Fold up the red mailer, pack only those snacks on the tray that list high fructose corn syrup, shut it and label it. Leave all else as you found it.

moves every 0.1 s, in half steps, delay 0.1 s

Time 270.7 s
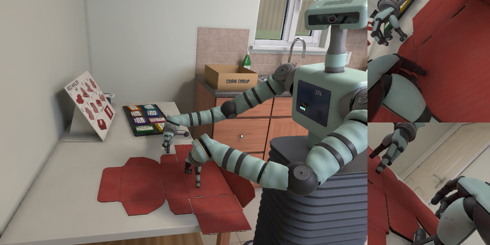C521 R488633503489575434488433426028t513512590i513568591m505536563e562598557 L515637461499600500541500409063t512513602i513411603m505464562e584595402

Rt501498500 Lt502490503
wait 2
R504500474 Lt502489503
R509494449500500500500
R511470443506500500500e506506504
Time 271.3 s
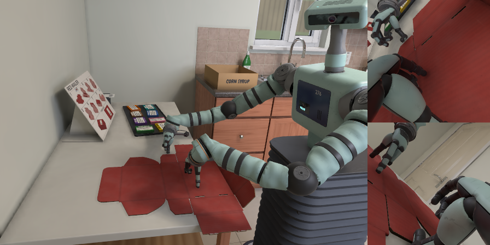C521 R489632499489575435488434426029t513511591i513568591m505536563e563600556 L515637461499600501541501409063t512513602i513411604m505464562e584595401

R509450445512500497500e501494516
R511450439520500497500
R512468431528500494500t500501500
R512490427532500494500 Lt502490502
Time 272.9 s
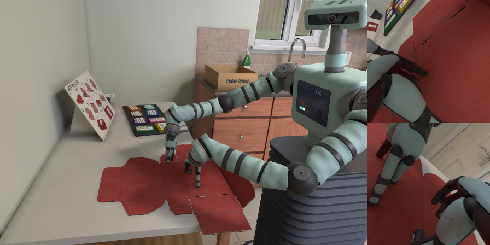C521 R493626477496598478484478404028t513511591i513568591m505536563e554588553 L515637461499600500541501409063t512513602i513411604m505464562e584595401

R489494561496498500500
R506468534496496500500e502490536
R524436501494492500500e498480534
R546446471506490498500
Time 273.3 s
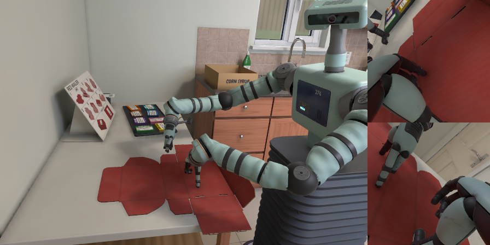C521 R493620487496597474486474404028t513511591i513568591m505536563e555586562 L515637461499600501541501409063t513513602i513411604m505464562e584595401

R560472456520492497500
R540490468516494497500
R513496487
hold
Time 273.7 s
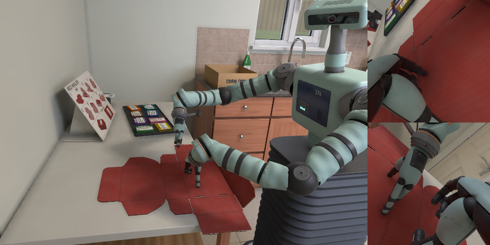C521 R502614481498599483491483402028t513511591i513568591m505536563e554582562 L515637461499600500541501409063t512513602i513411603m505464562e584595402

hold
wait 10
Li502515504
hold
hold
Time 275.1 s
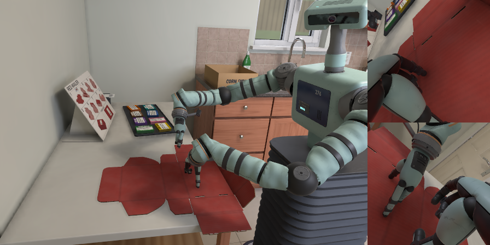C521 R502614481498598483491483402028t513511591i513568591m505536563e554582562 L515637461499600500541501409063t513513602i513411604m505464562e584595401

hold
Li501515503
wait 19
Lt501492501
hold
hold
Lt501492502
hold
Lt501491502
hold
hold
Lt501490502
hold
hold
hold
hold
hold
hold
Lt502489503
hold
hold
hold
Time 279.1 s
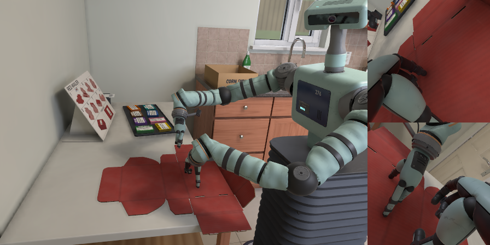C521 R502614481498598483491483402028t513511591i513568591m505536563e554582562 L515637461499600500541501409063t513513602i513411604m505464562e584595401

hold
Lt502489502
hold
Lt502490502
hold
hold
hold
Lt502491502
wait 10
Lt502492501
hold
hold
hold
Lt502491502
hold
hold
hold
hold
Lt503490503
hold
Lt503489503
hold
hold
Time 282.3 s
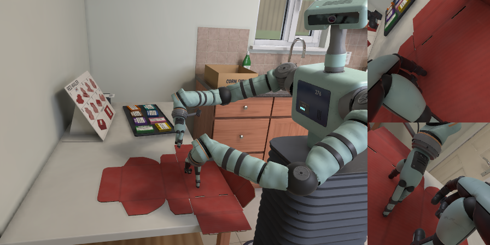C521 R502614481498598483491483402028t513511591i513568591m505536563e554582562 L514637461499600500541501409063t513513602i513411604m505464562e584595401

Lt503490502
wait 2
R484524533494504500500
R468548566486506503500
R462556578482506503500
R462556576482508503500 Lt502492501
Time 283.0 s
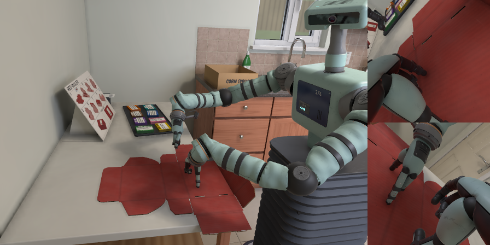C521 R498621490497597476488476404028t513511591i513568591m505536563e558588566 L515637461499600500541500409062t513512602i513411604m505464562e584594401

R462558576482508503500
R466554570484506503500
R480532541490504503500
R495510512 Lt503492502
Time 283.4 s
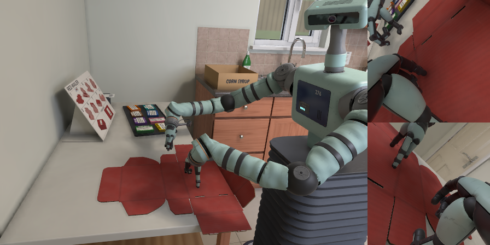C521 R490633505494593463484463408028t513511591i513568591m505536563e562594566 L515637461499600500541500409062t513512602i513411604m505464562e584595401

hold
Li500515503
Lt503491502
hold
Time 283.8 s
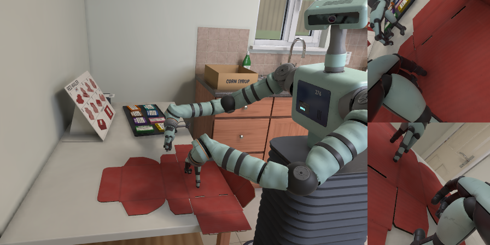C521 R490633506493593463484463409028t513511591i513568591m505536563e562594567 L515637461499600500541501409063t513513602i513411604m505464562e584595401

hold
hold
hold
hold
Lt503490502i501515503
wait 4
R498518498
R498532494
R499522490
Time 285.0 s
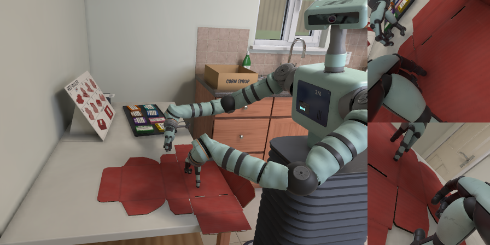C521 R490636506493593463484463409028t513511591i513568591m505536563e562595564 L515637461499600500541500409063t513512602i513411603m505464562e584595401

R501506490
R503506484
R503506482t500499500
R501504486 Lt504489503
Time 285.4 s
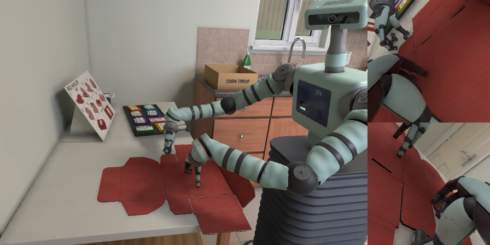C521 R490637504493593464484463408029t512511591i513568591m505536563e561595564 L515637461499600500541500409062t513512602i512411603m505464562e584595402

R501504488496500498500 Li502515504
R502492494484500501500
R502478496472500504500t502502500 Li502514503
R502462494466500506500
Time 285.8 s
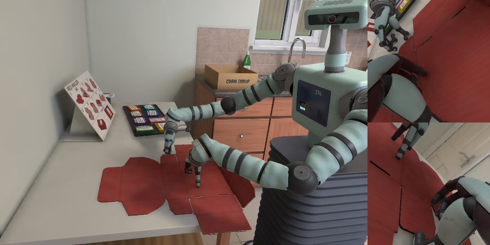C521 R490635503493590457485457411031t512509591i513568591m505536563e563596564 L514636461499600501541501409062t513513602i513412604m505464562e584595401

R503454490464500506500t502504499
R505452480468500506500
R506452472474500504500t502504499 Lt503489502
R508458459484500503500
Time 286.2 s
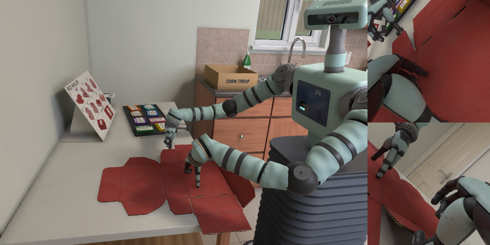C521 R490625502489578438487437424028t513511591i513568591m505536563e565599564 L514636461499600501541501409062t513513602i513412604m505464562e584595401

R507466455
R508476459 Lt503491501
R504484470t501499500
R500486498 Lt503492502
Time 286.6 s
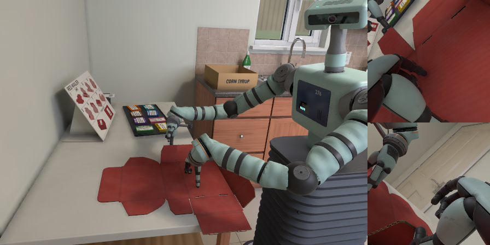C521 R492618493488575435487434426026t514513590i513568591m505536563e565600563 L514636461499600500541500409062t513511602i513411603m505464562e584594401

R496490528t500498500 Lt503492501
R492510541t499498500
R492530539 Lt503493501
R494538536t499499500 Lt504493501
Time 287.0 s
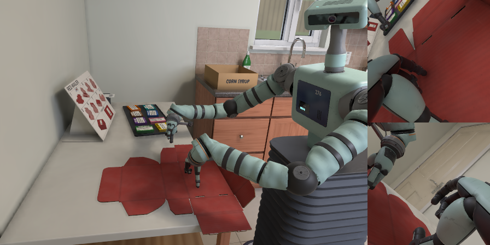C521 R491619499488574434487433427028t514512590i513568591m505536563e565599565 L514636461499600500541500409062t513511602i513411603m505464562e584594401

R494540534 Lt503493501
R495552520
R498560506
R500540500
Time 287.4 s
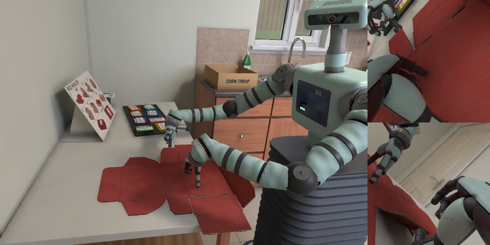C521 R490630505488574434487433427028t513511590i513568591m505536563e565600561 L514636461499600500541500409062t513512602i513411603m505464562e584594401

hold
hold
hold
hold
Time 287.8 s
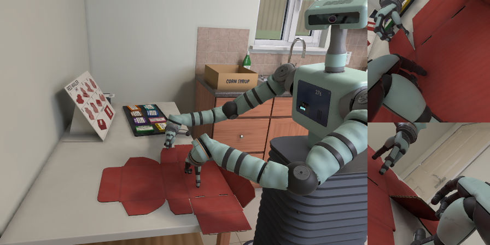C521 R490633505488575435487433426028t513512590i513568591m505536563e565600561 L515636461499600500541500409062t513512602i513411603m505464562e584594402

Lt503492502
Rt500498500
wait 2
R503500484
R506498460t499498500e502506492
R507480446502500498500e502502498
